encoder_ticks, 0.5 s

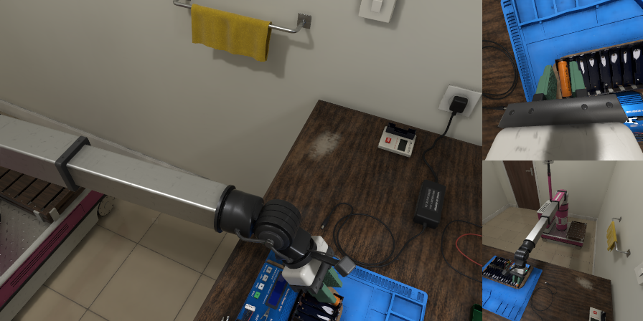R joints 86 92 342 311 -5 -52 -172, 21 -1309 827, -3 -65 -76, -100 4 0, 25. Camera -360 -1309 1568, 61 30 -73, 44 -90 0
3025,3099,342,311,1987,1452,95,25

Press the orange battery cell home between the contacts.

3024,3100,343,311,1983,1450,102,0
